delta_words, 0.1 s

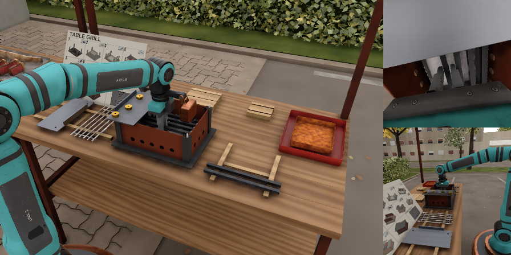R -109 719 1004, 0 100 0, 40 0 92, 17. Base. Camera 796, 0 59 81, 100 0 0

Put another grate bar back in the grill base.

R right 1 up 27 near 1 open 9
